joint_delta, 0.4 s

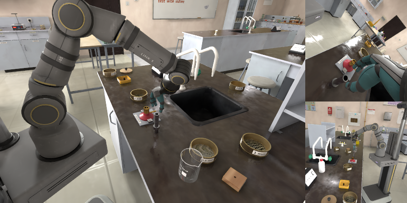R joints 24 23 -20 102 44 77 -129, 394 -164 136, 0 0 -100, 40 92 0, 39, tips 12 14 104, 20 65 106, 6 65 105. Torso joints 570. Camera -61 -490 503, 68 52 -52, 62 -78 2

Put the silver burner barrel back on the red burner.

R502510502506505488488495t500503500i499498500m500499500
